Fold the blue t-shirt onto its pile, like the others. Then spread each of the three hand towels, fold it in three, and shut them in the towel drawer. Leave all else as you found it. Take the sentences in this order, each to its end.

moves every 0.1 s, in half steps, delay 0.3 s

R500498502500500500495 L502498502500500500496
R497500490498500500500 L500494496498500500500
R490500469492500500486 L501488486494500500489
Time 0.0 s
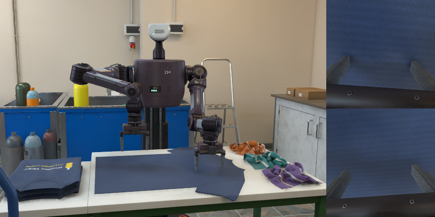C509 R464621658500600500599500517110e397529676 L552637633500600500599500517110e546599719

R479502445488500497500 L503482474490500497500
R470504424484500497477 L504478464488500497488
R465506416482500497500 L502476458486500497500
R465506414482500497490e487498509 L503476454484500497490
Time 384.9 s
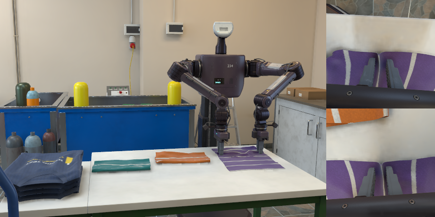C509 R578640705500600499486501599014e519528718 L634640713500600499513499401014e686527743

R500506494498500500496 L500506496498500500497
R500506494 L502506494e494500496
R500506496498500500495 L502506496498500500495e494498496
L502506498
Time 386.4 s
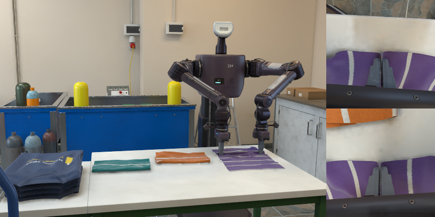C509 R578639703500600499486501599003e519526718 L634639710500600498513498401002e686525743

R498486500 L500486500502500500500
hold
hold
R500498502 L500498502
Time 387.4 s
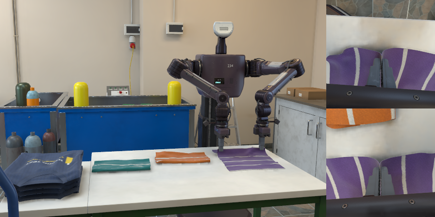C509 R577634703500600500486500599003e518523718 L635634710500600500513500401002e686523744

R496434504 L502436506
R496430504 L500432506e506460510
R496432504 L500432506
R498432504e492462510 L500430504
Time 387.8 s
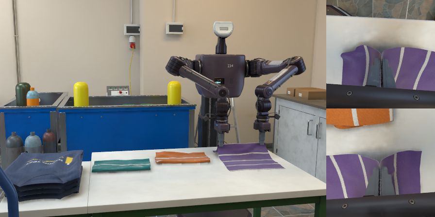C509 R577624703500600499486501599003e514518719 L635624711500600499513499401002e689518746

R498430504e496462510 L500430504
R498430506e492466512 L502432506
R498430506e492470512 L502430508
R498432506e496462514 L500430508e501462516
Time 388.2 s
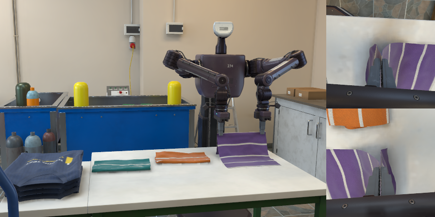C509 R576608703500600499486501599003e511509722 L635609711500600500513500401002e691509749

R498432506e503448518 L500430506e493450518
R498432508e505444522 L500432508e493452518
R500430508e505442524 L500432508e491450520
R500430508e503452524 L500432510e489448524
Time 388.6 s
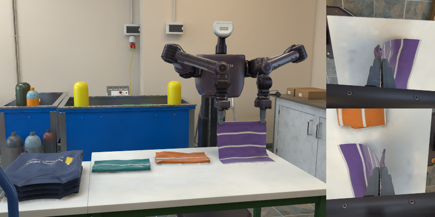C509 R576593704500600500486501599003e509500726 L635593712500600500513500401002e692500754

R498430510e503454528 L500430510e485446527
R498430510e503450532 L498430508e485448529
R498434510e507450532 L498434508e487460524
R498450508e507462526 L500450508e496482512
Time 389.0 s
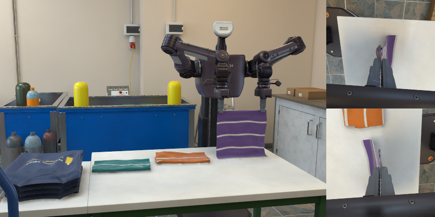C509 R576578705500600500486500599003e509488732 L635578714500600500513500401002e690488760

R500472504e507476516 L500470504e500498502
R500496498 L502494498
R500514494 L502514494
R500526488 L500528490
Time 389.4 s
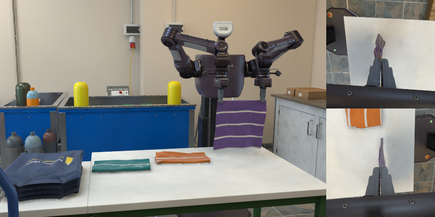C509 R576567707500600500486501599003e509480738 L634567715500600500513500401002e690483764

R501530484 L503532484
R503530480500500500500 L503530480
R503526476 L505526474
R503524470 L505522472
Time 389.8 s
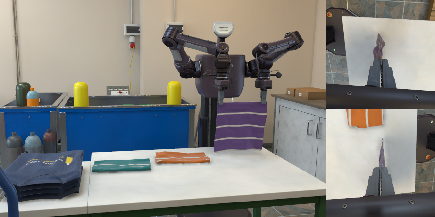C509 R576572704500600500486500599003e511482736 L635572712500600500513500401002e689485761

R505520468 L505520470
R503520468 L505520468
R503520470 L505520468
R503522470 L505522470
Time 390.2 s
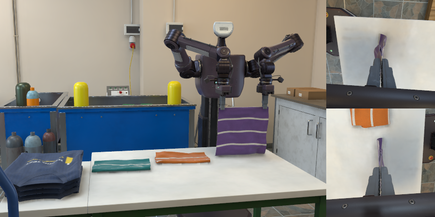C509 R577578697500600500486500599003e514485732 L636578706500600500513500401002e687488757

R503524472496500500500 L505524472496500500500
R503526472 L505526474
R503526474496500500500 L503526474496500500500e483510481
R503528474496500500500 L503528474496500498500
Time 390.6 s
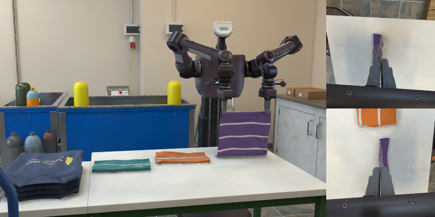C509 R578583690500600499486501599003e518488729 L637583698500600499513499401002e684491753

R503528476496500500500 L505528474496498498500
R503528476496500500500 L503528476496500500500
R503528476496500498500 L505528476494500500500
R505528476494500498500 L505530476494500500500
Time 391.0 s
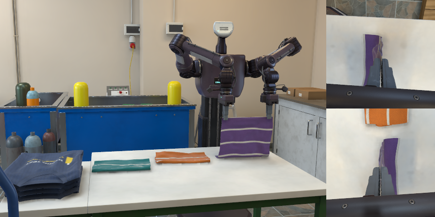C509 R579589684500600497486503599003e521491726 L638590692501600497513497401002e681494749

R503528474492500500500e511530484 L503528474494500500500
R503528474492500500500e507534484 L505528476492500498500
R503530474492500500500e509534484 L505528474492500498500
R503530476492500500500e512530486 L503530476492500500500
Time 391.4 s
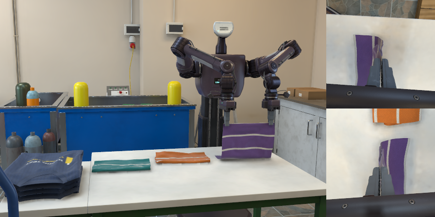C509 R580596678501600493486507599003e523496723 L638596686501600494513494401002e680498746

R503528478492500498500e512522490 L503528478492500500500
R503520484 L503520484494500500500
R500510492496500500500 L502510490
R500504498 L502504498
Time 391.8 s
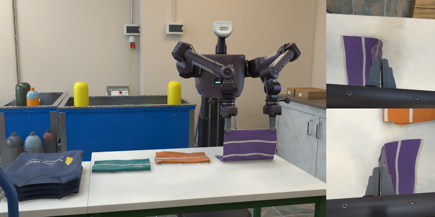C509 R581603672502599488486512598003e524502721 L639603680502599488513488402002e678502744

hold
L500498504498500498500
hold
L500498502
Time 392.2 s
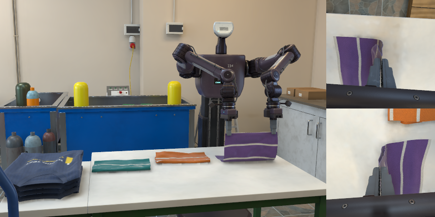C509 R581605670502599486486514598003e525503720 L640605678501599487513487402002e678503743

hold
hold
hold
hold
hold
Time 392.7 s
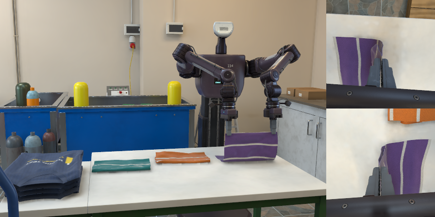C509 R581605670502599486486514598003e525503720 L639605678502599486513486402002e678503743

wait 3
R498506506498500500500 L500506506498500500500
R496514510496500500500 L498514510496500500500
R493520516492500498500 L495520516494500500500
R493520522490502498500 L493520520490500500500
R491518528490500500500 L493518526490500498500
R493514530490500500500 L493514530490500498500
R493514530490500498500 L493514530490500498500
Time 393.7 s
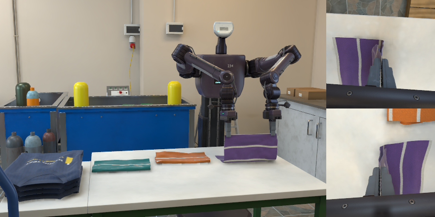C509 R580608672503598482487518597003e522504721 L639608680502598483513483402002e680505744

R493514530490500498500 L495514530490500500500e520522505
R493514530490500500500e478522499 L495514530490500500500e526532505
R493514530490500500500 L495514530490500498500e516524503
R493516530490500500500 L493516528488500498500
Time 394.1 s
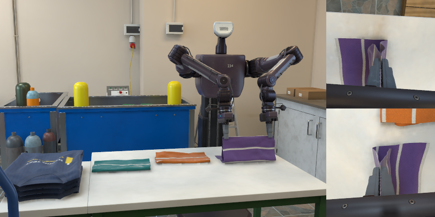C509 R579612678504597475487525596003e517505721 L637612686504597475513475404002e684507746

R493518528488500498500 L493518528488500498500
R493520528488500498500e482526499 L495520526488500500500
R493520526488500498500e484536497 L495520524488500500500
R493522524488500500500e490528498 L495520524488500498500
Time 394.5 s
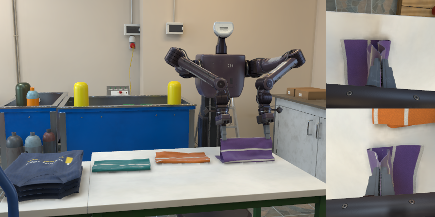C509 R577616684504595468487533594003e513509721 L636616692505594467512467406002e688510746

R495522524486500499500e496520498 L495522524488500498500
R495522524486500497500e498522498 L495524524488500498500e504528496
R495522524488500498500e492532498 L497522524488500498500e512542500
R495522524488500498500e486542499 L497522524488498498500
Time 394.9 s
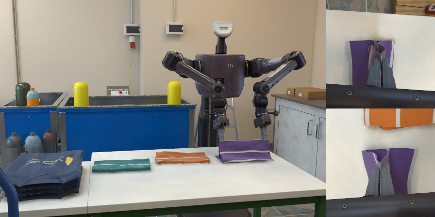C509 R576621690506591459487541590003e510515721 L635620697505591459512459410002e688513746

R497524524488500500500e496538500 L497522522486500497500
R495524522488500500500 L497524522486500497500e504536500
R497522522488500498500e496534500 L497524522488500500500e514542506
R497522524488500498500e488544506 L497524524488500500500e510538504
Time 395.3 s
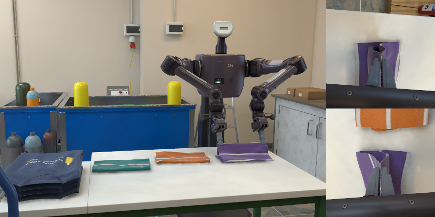C509 R575626695507587451488550586003e509522721 L634626702507587451512451414002e689520746

R495524522488500500500e494540504 L497522524488500498500e504540506
R495524522486500497500e496536504 L497522522488500498500e508540510
R497522522486500497500e494534506 L497522522488500498500e504534504
R497516518490500500500e496526504 L497516518490500498500
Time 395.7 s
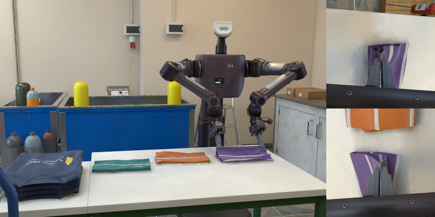C509 R575631699508582444489557581003e507530721 L633631707508582443511443419002e691529747

R498510512494500500500e504510500 L498510512492500500500
hold
hold
hold
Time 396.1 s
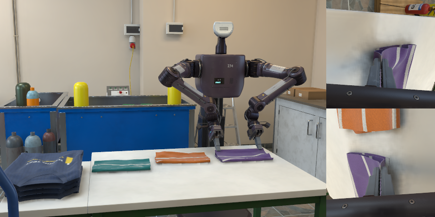C509 R574636703508577437489564576003e507535722 L633636710509577437510436423002e691534747

hold
R500498502500500500510 L500498502500500500510
R500498502500500500505 L500498502500500500505
R500498502500500500508 L500498502500500500508
R500498504 L500498504
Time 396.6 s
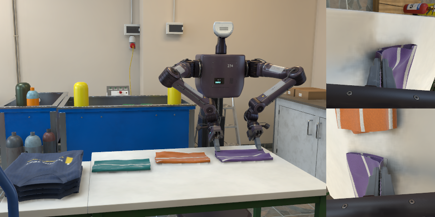C509 R574636703509577437489564576003e507535722 L633636711508577436510436424002e691534747

R500496506498500500515 L500496506500500500505
R500496508 L500496506
R497490516502500500518 L497490516502500500506
R495478530504500500500 L495478532506500500500
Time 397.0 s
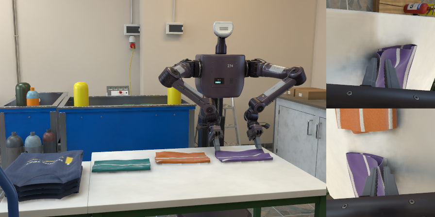C509 R574636703509577436489564576005e507535722 L633636711508577437510436424017e691534747

R495468538504500500505 L495468538512500502504
R495462534 L499462536520500503500
R493460524500502500503e490516510 L505458528526500503503
R488460514 L511458520530498503500
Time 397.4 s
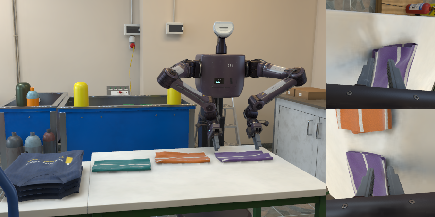C509 R573632709509578438489562577028e503538724 L632631716508580440511440421027e694536750

R484462507498500500503 L517456517532498503503
R478464503496500500500 L523452517534500505500
R480470503 L521458517528500505500
R486478501 L516472513520500503500
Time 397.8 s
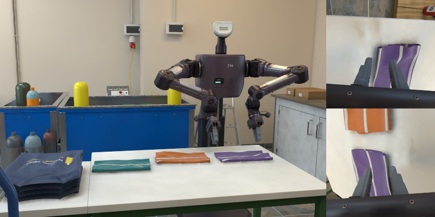C509 R570623712509578438490563577034e499539727 L635622721506591459512459410033e699530754

R492488502498500500500 L510484506512500500500
R496494500
hold
hold
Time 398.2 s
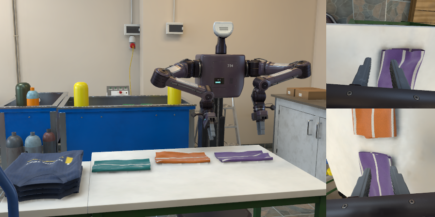C509 R567618712509577437490564576034e494536729 L638616724503596474513474404033e703525758

L500498502
hold
hold
R502498504
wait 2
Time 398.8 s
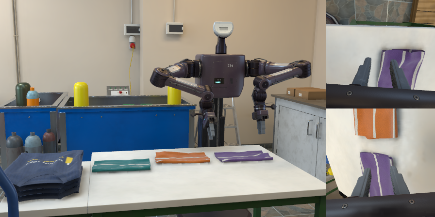C509 R567618712509577436490564576034e494536729 L638616724504597474513474404033e703525758

hold
B499499500
B496494500
B491488500
B485481500
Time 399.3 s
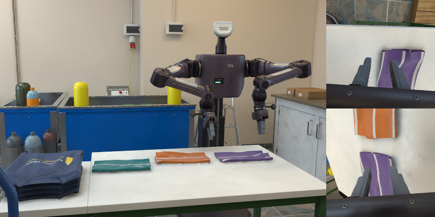C509 R567618712509577436490564576034e494536729 L638616724504597474513474404033e703525758

B481475499
B477469499
B473464499
B469459499
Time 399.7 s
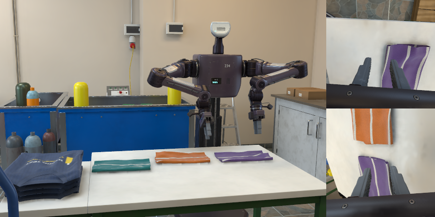C509 R559618717509577436490564576034e485536734 L630616728503597474513474404033e695525762

B466455499
B463452499
B461449499
B460446499
